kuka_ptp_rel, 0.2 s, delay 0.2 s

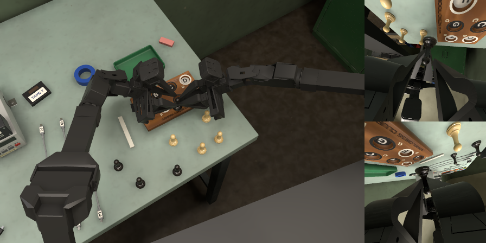R joints 48 49 61 71 26 -83, 468 114 93, 21 87 -45, -97 24 0, 7. L joints 22 33 84 60 68 -108, 471 132 109, -18 -79 -59, 97 -23 2, 27. Camera 35 278 939, 40 -16 -90, -36 -93 0

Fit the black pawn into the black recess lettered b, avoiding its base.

R: GRIP(2.5)
L: PTP_REL {A1 0.01, A2 0.05, A3 0.00, A4 0.01, A5 -0.01, A6 0.00}
